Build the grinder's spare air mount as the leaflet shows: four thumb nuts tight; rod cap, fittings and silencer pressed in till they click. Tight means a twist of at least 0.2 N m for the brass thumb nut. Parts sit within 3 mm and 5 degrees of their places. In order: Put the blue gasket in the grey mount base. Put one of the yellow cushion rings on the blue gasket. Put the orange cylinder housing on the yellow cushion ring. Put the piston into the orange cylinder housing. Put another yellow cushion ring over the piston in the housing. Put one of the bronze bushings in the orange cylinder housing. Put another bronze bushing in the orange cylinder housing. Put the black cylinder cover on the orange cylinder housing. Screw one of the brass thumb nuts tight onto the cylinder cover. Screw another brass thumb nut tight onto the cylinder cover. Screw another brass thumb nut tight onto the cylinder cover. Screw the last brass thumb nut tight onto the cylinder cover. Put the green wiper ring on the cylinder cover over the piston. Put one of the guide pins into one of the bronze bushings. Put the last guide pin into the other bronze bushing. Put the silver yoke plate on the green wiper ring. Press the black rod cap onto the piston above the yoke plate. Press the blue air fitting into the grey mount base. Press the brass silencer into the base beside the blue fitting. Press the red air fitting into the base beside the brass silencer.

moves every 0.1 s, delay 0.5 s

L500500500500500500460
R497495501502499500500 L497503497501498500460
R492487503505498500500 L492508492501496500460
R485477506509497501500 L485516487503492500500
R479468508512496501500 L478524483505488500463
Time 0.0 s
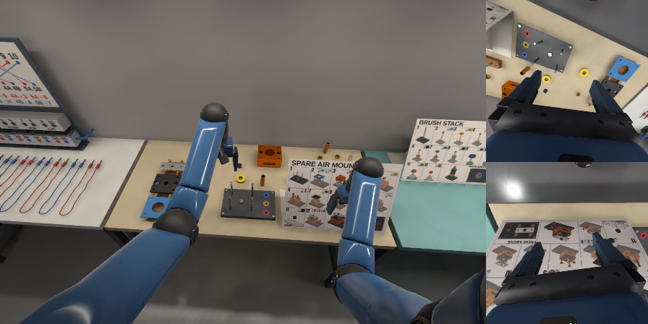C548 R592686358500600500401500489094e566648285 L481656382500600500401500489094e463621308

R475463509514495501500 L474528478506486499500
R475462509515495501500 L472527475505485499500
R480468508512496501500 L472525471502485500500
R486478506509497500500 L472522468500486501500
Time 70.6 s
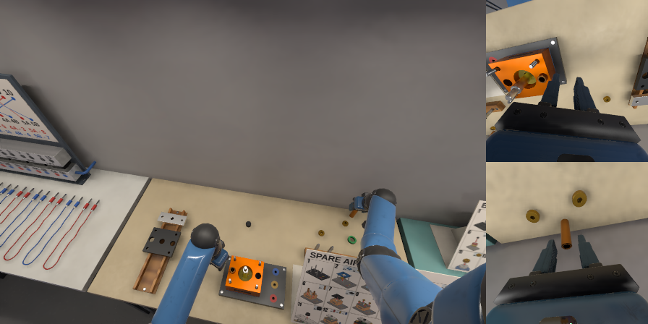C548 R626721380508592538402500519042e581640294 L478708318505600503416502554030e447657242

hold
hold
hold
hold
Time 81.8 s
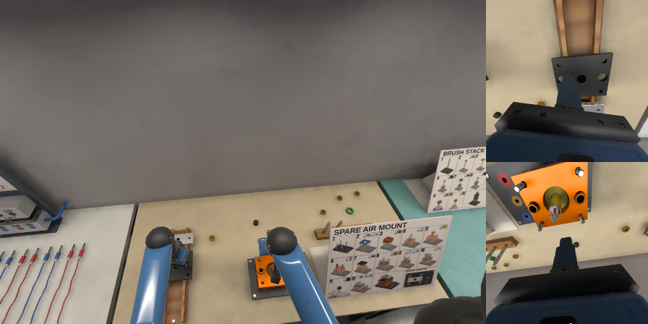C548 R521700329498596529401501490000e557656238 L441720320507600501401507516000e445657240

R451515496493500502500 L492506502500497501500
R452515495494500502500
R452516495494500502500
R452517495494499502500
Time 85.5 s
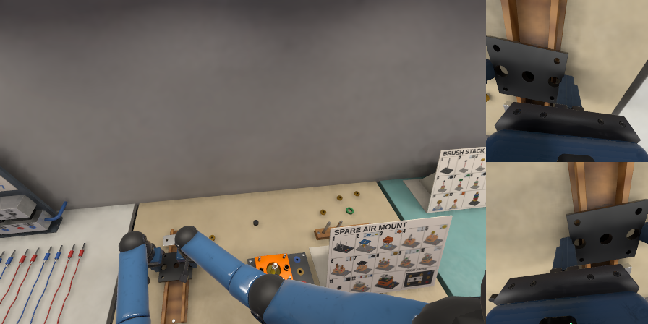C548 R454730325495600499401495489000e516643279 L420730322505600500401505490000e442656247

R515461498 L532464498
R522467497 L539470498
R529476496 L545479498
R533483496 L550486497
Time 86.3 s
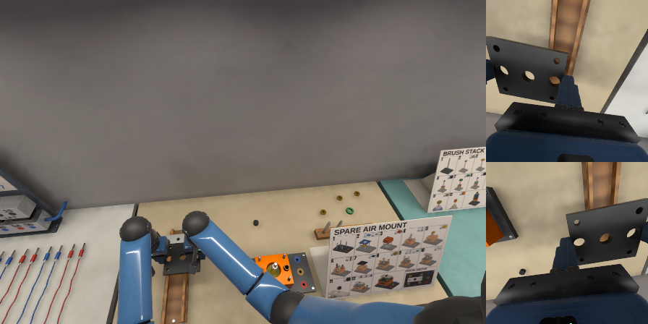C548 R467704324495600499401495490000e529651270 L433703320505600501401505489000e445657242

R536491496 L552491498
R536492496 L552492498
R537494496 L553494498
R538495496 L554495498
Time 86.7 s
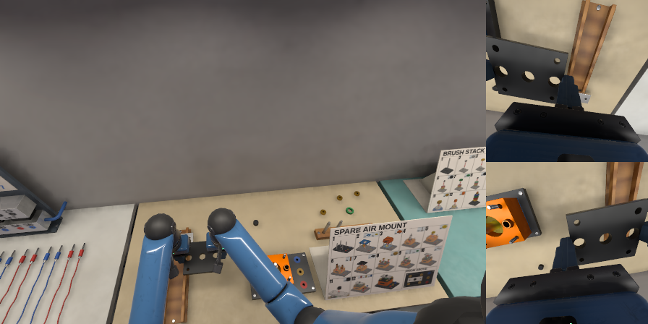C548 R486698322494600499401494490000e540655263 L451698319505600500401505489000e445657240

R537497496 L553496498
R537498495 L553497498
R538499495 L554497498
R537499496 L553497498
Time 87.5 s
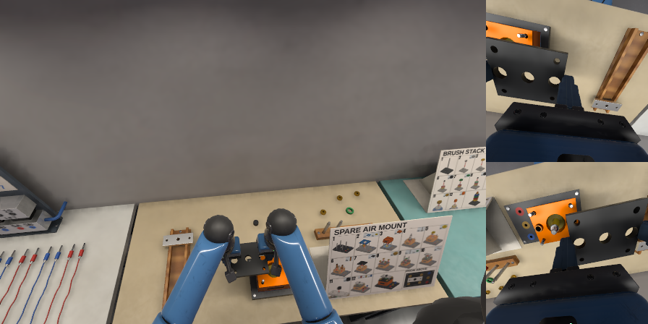C548 R524694319494600499401494490000e553657247 L490695315504600500401504489000e451656247

R499504498 L514501501
R495501498
hold
hold
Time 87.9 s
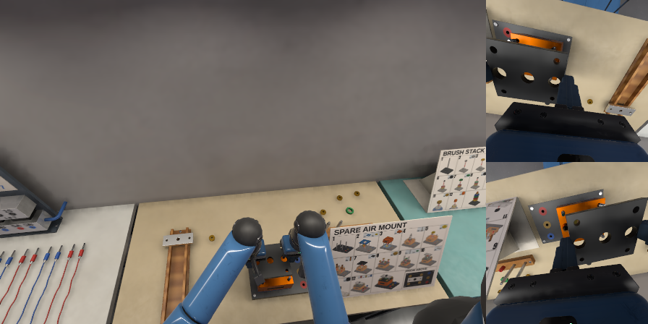C548 R541695318494600499401494490000e553656241 L507695314504600500401504489000e457655252

R493501499500500504500 L509497502501501497500
R493503499500500505500 L509498502501501498500
R493504498500500506500 L509499502501501499500
R493504498 L509499501502501499500
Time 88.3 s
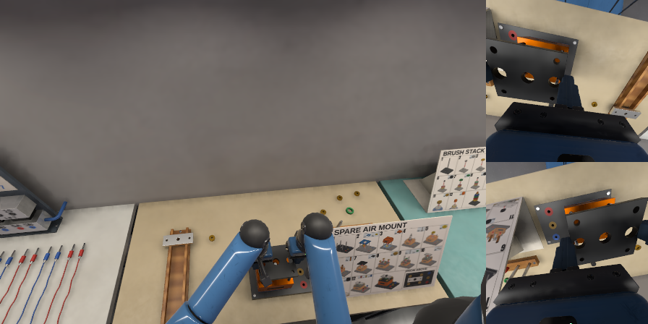C548 R545696317494600499401494490000e553656240 L511697313505600500401505489000e458654253

R493507498500499505500 L509503501
R493511498 L509508501501500497500
R493512498 L509510501
R493511498500500503500 L509509502
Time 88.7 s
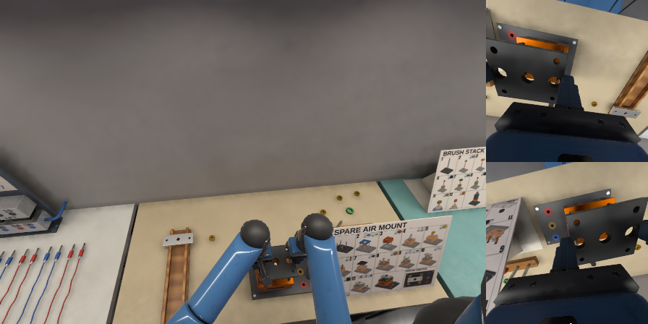C548 R545697317493600499401493490000e553656240 L511698313504600500401504490000e458654253

R493507498 L508504502
hold
hold
hold
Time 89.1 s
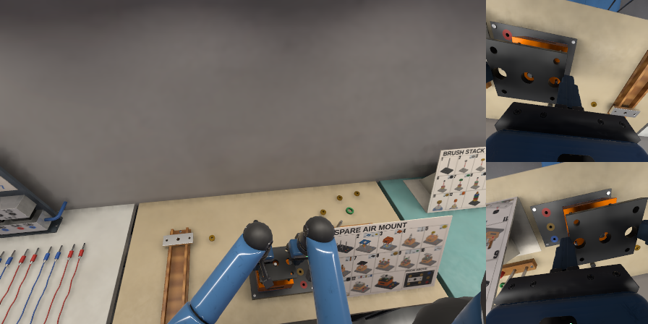C548 R545701317490600500401490490000e553656239 L511701313501600501401501490000e459654253

R493500499 L509498502
R493502499 L509500502
R493504499 L509502502
R493505499 L509502502
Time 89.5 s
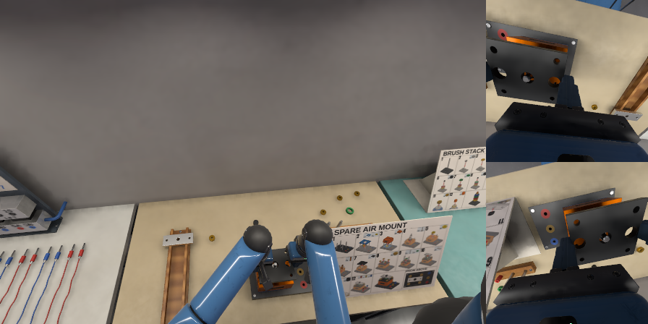C548 R545704317491600500401491490000e553656238 L511704313501600501401501489000e458654253

R493505498 L509502502
R493504498 L509502502
R493504499 L509502501
R493505499 L509502502
R493505499 L509502502
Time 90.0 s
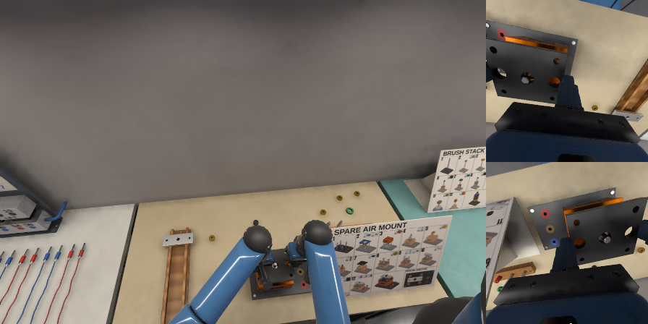C548 R545706317491600500401491490000e553656238 L511705313501600501401501489000e458654253

R493505499 L509502502
R493504498 L509502502
R493504498 L509502502
R493505499 L509502502
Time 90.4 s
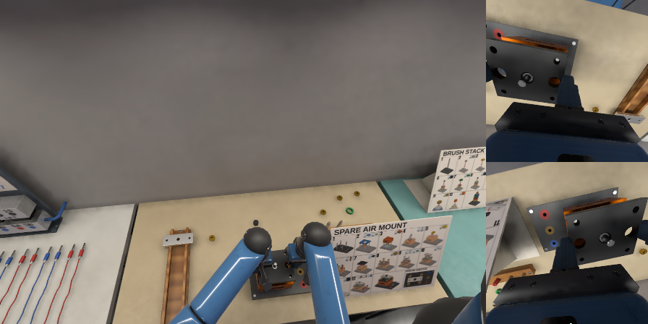C548 R545708317491600500401491490000e553656237 L511708313501600501401501489000e458655253

R493505499 L509502502
R493504499 L509502502
R493504499 L509502502
R493503499 L509501502
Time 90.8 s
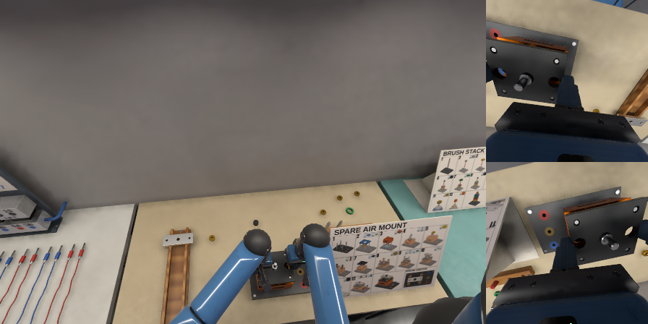C548 R545711317491600500401491490000e553656237 L511710313501600500401501489000e458655252

hold
hold
R494499499
hold
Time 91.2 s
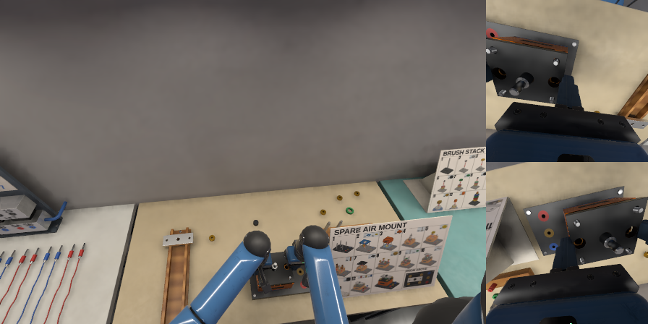C548 R545713317491600500401491490000e553656237 L511713313501600500401501489000e458655252

L509497502
R493501499 L509498502
R493502499 L509499502
R493501499 L509499502
R495501499 L507498502
R499501499 L504497502
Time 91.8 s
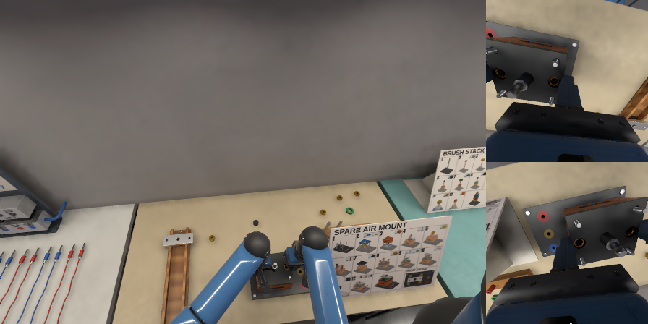C548 R545714317491600500401491490000e553656237 L511714313501600501401501489000e458655252

R503501500 L500497502
R506501500 L496498501
R506500500 L494499499
hold
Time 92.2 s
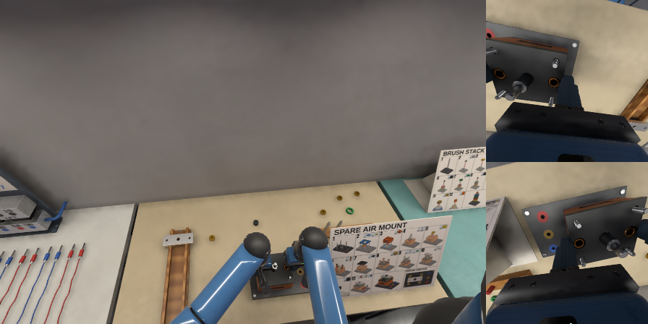C548 R545715317490600500401490490000e553656237 L511715313501600500401501489000e458655252

hold
hold
hold
hold
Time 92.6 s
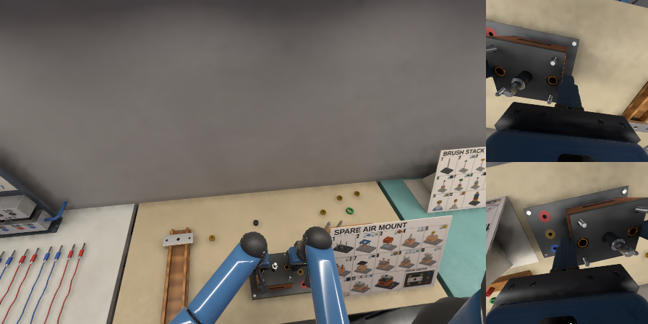C548 R547716317488599500401488490000e552656237 L510714313504600501401504490000e457655251

hold
L501499500
hold
L500500500
hold
R500498500 L500498500
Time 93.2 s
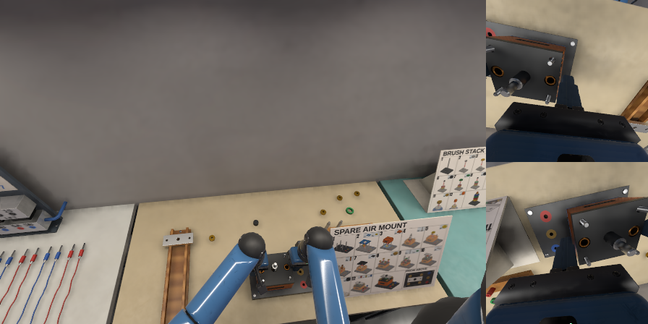C548 R547715317488599500401488490000e552656237 L509714313504600501401504490000e456655251

R500490500 L500491500
R500482500 L500482500
R500476501 L499478501
R500474505500501500500 L497479503500501500540
R499477518501504501500 L490488509500504501540
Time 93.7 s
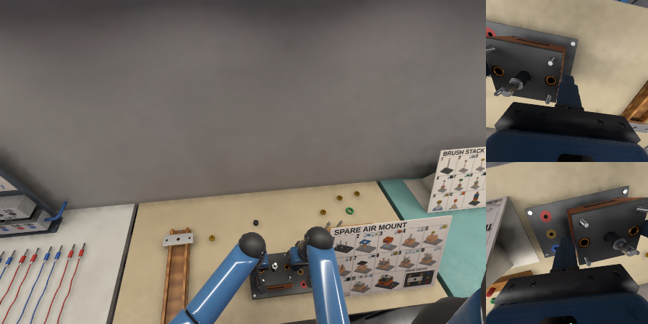C548 R547715317488599500401488490000e552656238 L509714313504600501401504490000e456655251

R498482531501507502500 L483498516500507501540
R498482541501510503500 L475508524500509501540
R499481545501511503500 L470515530500511501536
R500480544502511503500 L468518532500511501500
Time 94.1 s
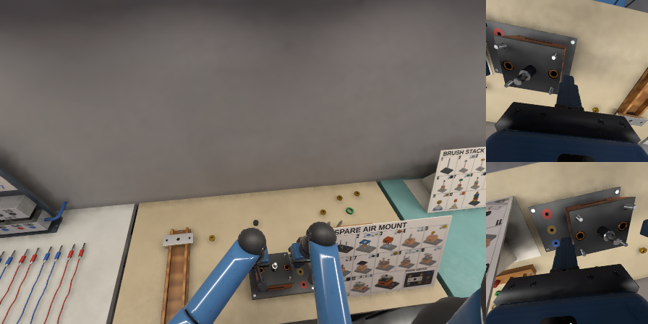C548 R547707318488599500401488490000e552656238 L509707314504600501401504490000e456655251

R501481539502510504500 L467519531500511501500
R501485529501507503500 L467519530501512502500
R501490519501505502500 L467518530501512502500
R500495510 L467519530500512501500
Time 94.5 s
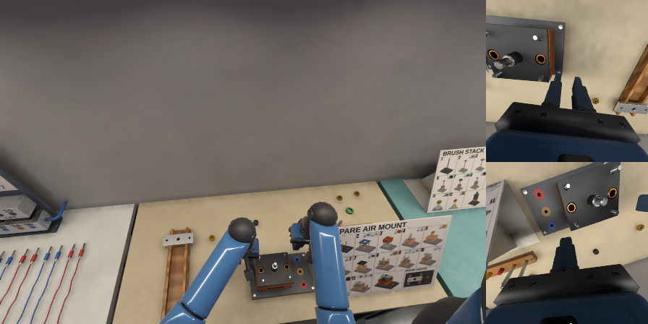C548 R546698332485599503401485502000e553657250 L500707322503600501400503502031e456655254

R500498503 L468519531500512501500
L470520529501511501500
L473521525501509501500
L482519517500506501500
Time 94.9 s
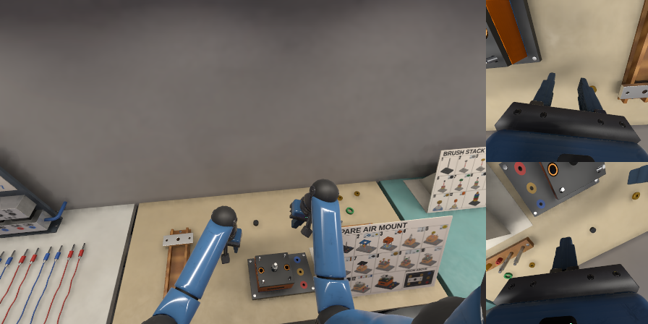C548 R547691347481598507403480514000e554655265 L486716336502600500402501520045e455653260

L490514510500504501500
L496508504
L500502501501500500500
hold
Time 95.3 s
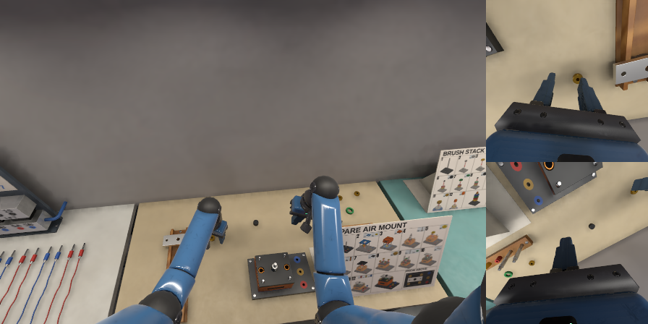C548 R547690349480598508403479516000e554655268 L472725349501600500407501536045e454650272

hold
hold
hold
L500506500
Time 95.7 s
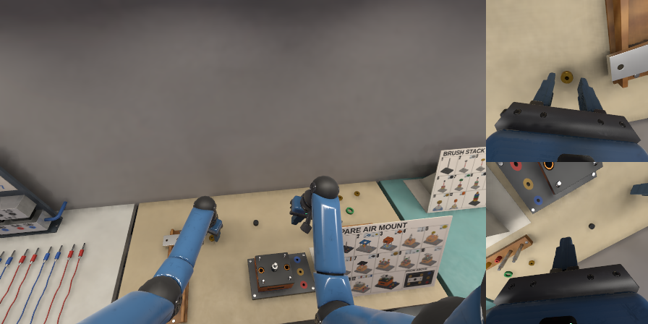C548 R547690349480598508403479515000e554655267 L468730353500600500409500541045e453647279

L499511499
L499512499
L500511500
L500506500
L500501500
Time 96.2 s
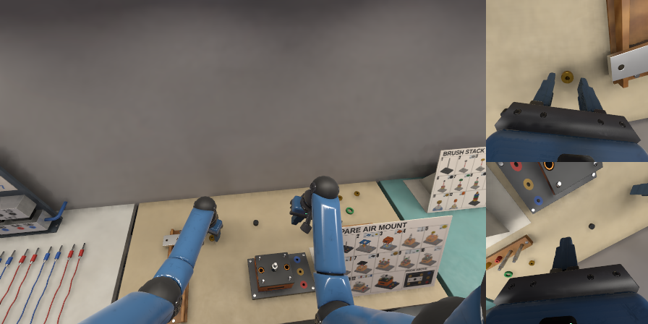C548 R547690349480598508403479515000e554655268 L468730353500600500409500541045e453647278

hold
L500500500500500500472
hold
hold
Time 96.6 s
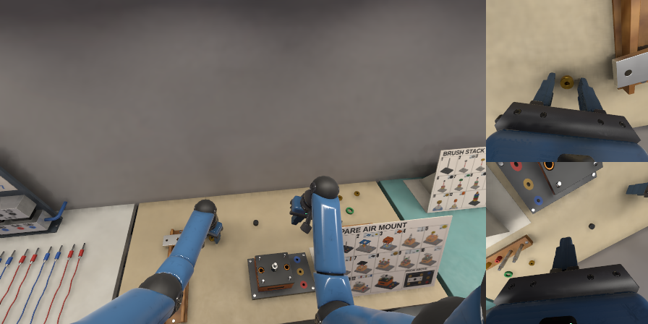C548 R547690349480598508403479515000e554655268 L468735353500600500409500541045e454645281

hold
hold
hold
hold
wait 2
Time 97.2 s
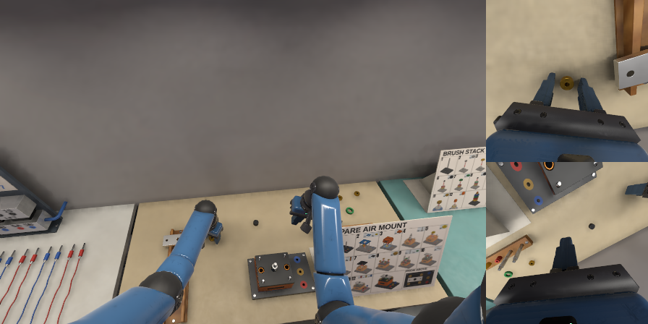C548 R547690349480598508403479515000e554655268 L468736353500600500409500541045e454645281

L500499500500500500490
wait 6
L501492499
L503482498
L510473495
L518468490500501500500
L522464488499502500500
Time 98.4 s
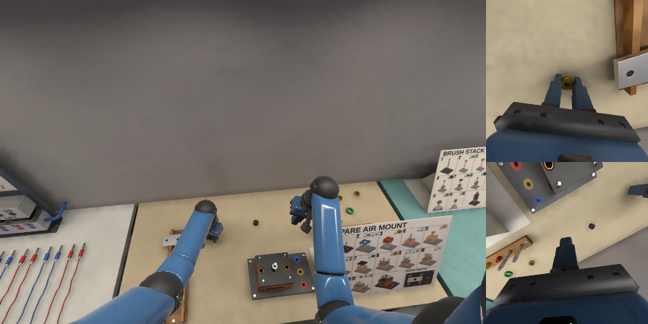C548 R547690349480598508403479515000e554655268 L468736353500600500409500541023e454645281

L524462488499503500500
L524462488499503500500
L524462488499503500500
L523464488
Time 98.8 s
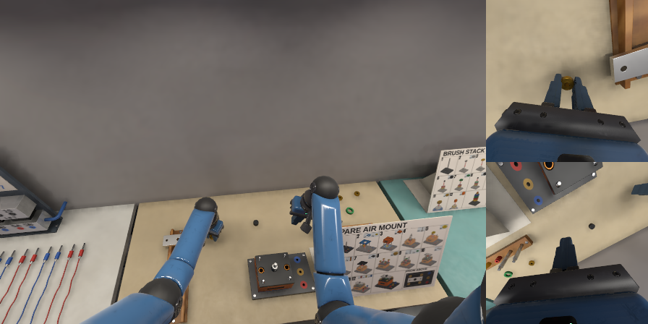C548 R547690349480598508403479515000e554655267 L470729352500600500409500541023e454647277

L521468488500502500500
L516475491500502500500
L511483494
L506491498499501500500
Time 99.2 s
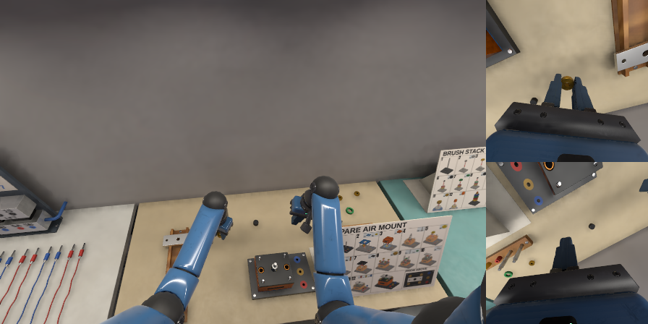C548 R547690349480598508403479515000e554655268 L480712347500600500410500544023e456650271

hold
L500500500
hold
hold
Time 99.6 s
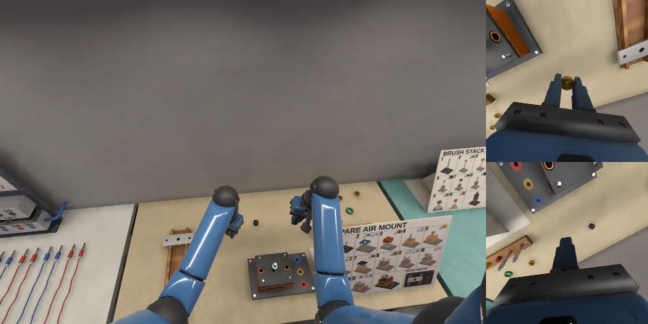C548 R547690349480598508403479515000e554655268 L489698342500600500412499547023e458650269

hold
hold
L500500499
hold
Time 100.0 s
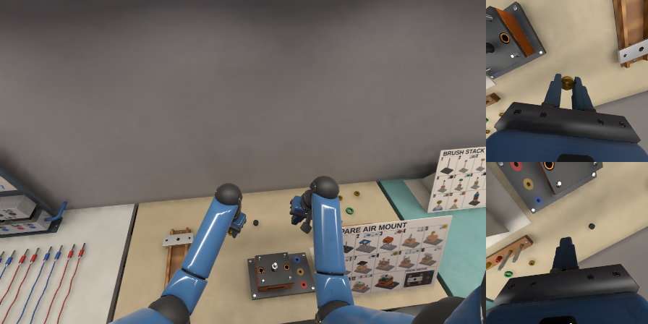C548 R547690349480598508403479515000e554655267 L490696341500600499412500548023e459650269

hold
L500499500
hold
B500498500
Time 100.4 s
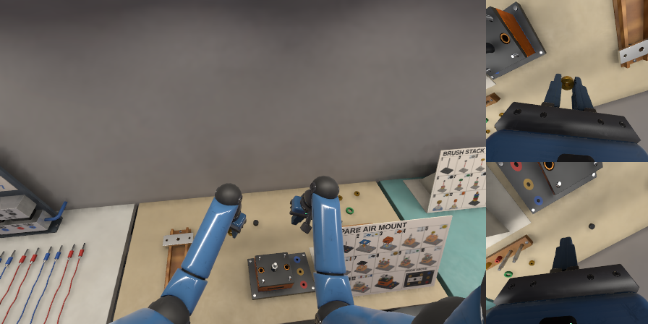C548 R547690349480598508403479515000e554655268 L490696341500600499412500548023e459650269

B499495503
B497491508
B495486512
B494480515
B493476518
B492472522
B491468525
